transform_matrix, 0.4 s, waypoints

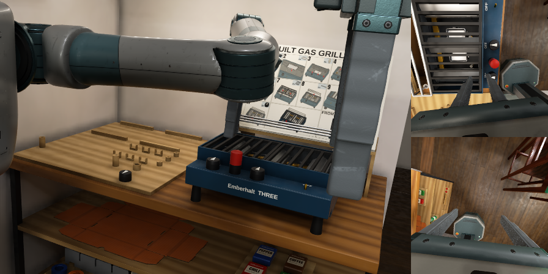R 668 -95 361, 0 0 -100, 0 -100 0, 128. L 422 552 193, -5 0 -100, 1 -100 0, 42. Base. Camera 644 -469 468, -26 92 -27, 95 29 8
right matrix: 1.000 0.000 -0.002 0.668 0.000 -1.000 0.000 -0.095 -0.002 0.000 -1.000 0.361; gripper: 0.128
left matrix: 0.999 0.009 -0.052 0.422 0.009 -1.000 -0.002 0.552 -0.052 0.002 -0.999 0.193; gripper: 0.042
base: 0.000 0.000 0.000

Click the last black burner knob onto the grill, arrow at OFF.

right matrix: 1.000 0.000 -0.001 0.668 0.000 -1.000 0.000 -0.095 -0.001 0.000 -1.000 0.361
left matrix: 0.974 0.191 -0.125 0.284 0.190 -0.982 -0.023 0.578 -0.127 -0.001 -0.992 0.194; gripper: 0.048
